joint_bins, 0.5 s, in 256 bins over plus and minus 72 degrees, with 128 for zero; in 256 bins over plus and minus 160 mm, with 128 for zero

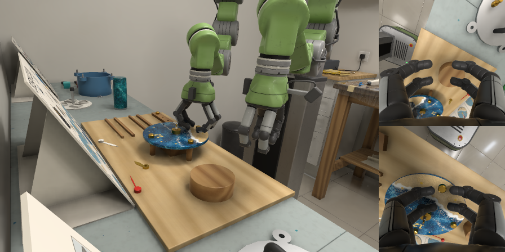R joints -41 5 35 72 122 144 44, 423 92 67, 2 0 -100, -48 87 -1, 25, tips 18 -19 130, 18 21 131, -18 18 130, -18 -18 130. L joints 23 -19 76 56 61 -149 -117, 451 352 127, 0 0 -100, 91 41 0, 33, tips 18 25 131, 18 -25 131, -18 -25 130, -18 24 131. Torso joints 728. Base. Camera 851 661 340, -54 -76 -35, -83 56 6

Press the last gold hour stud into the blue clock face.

131 121 139 129 120 138 118 46 128 128 128 128 128 128 128 128 128 128 128 128 128 128 128 128 128 128 128 67 128 128 128 128 128 128 128 128 128 128 128 128 128 128 128 128
